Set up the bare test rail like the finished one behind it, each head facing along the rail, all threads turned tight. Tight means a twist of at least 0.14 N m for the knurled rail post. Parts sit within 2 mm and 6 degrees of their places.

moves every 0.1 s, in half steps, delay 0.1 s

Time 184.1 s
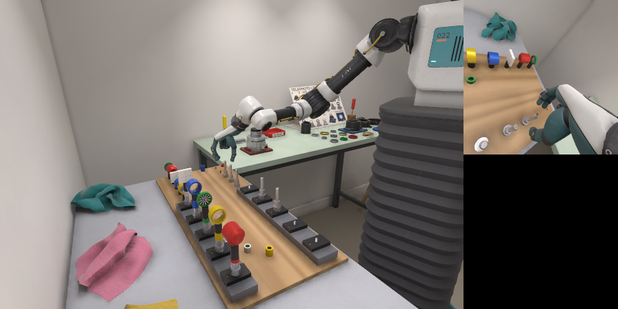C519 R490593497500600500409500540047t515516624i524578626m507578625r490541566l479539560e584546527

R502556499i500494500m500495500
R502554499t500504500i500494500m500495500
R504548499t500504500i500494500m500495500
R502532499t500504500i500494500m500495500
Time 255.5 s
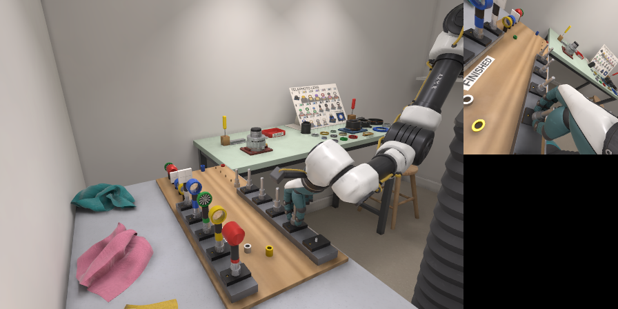C519 R537599401499600500481500598014t515530624i524559625m506560626r490543556l478542551e613555416

R504496501500500500500
hold
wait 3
R504496499499482498500t500506499i499496499m500496499
R504496499499460498500t500501500i500500501m500499500
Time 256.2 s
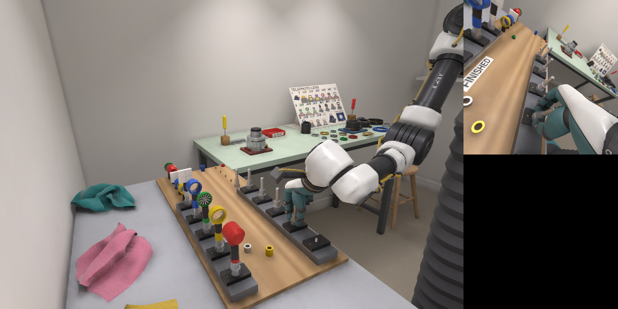C519 R537599401499600501481499598014t515530624i524559625m506560626r490543556l478542551e612555416

R504498499499426498500t500498500i500502500m500502500
R504498499500400500500t499496500i500504500m500504500
R502498499500386500500t499494500i500507499m500508499r500499502l500499501
R500496500498384501500t500497500i500506499m500508499r500500504l500499503
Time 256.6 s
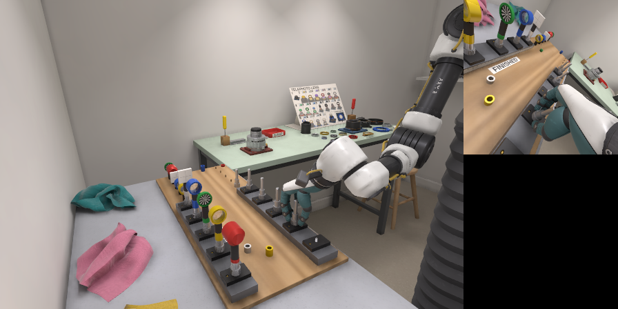C519 R538600401501600500433500575020t515527624i524563626m506563626r490543556l478542551e620561424

R500496500498382501500t500499500m500504499r500499504l500499503
R503496501499382503500t500501500i500501500l501499506
R502496499499382503500t500501500m500499500r500497504l501499505
R502496499500384500500r500498504
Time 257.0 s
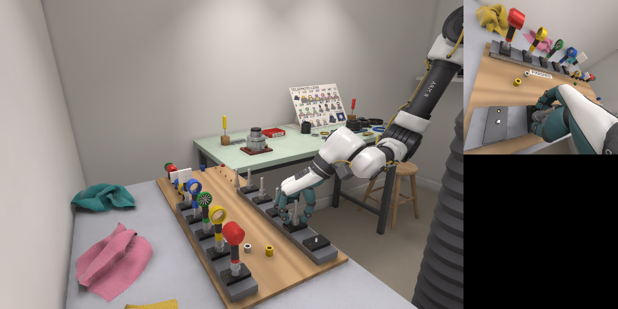C519 R538599401500600500400500503028t515525624i524568625m506568625r490542561l478540556e626565445

R501496497500388500500r500499504l500499502
R502496499497392499500r500500502
R502496499497396499500r500500502
R500496500497404499500l501500501
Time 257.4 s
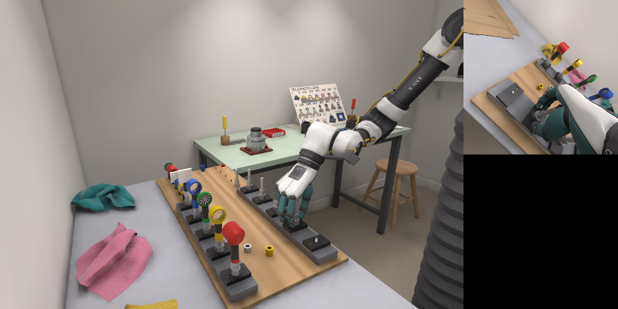C519 R538599401500600501426500433027t515526624i524568625m506568625r490540565l478539559e618556467

R499498498499406498500
R499496498499408498500
R500496500499408498500
R500494500500404500500
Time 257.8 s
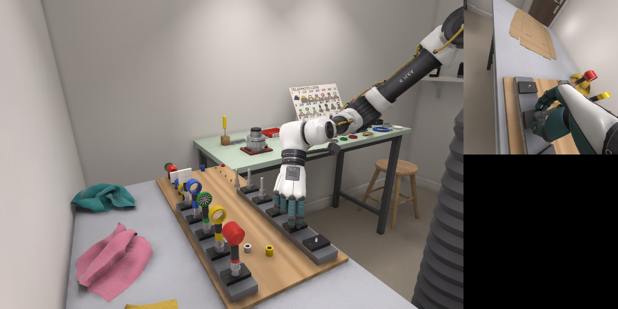C519 R538600401500600501482501402027t515526624i524568625m506568625r490540566l479539560e606547471

R500496500500402500500
R501496497499396498500
R502496499499392498500
R503494497500398500500
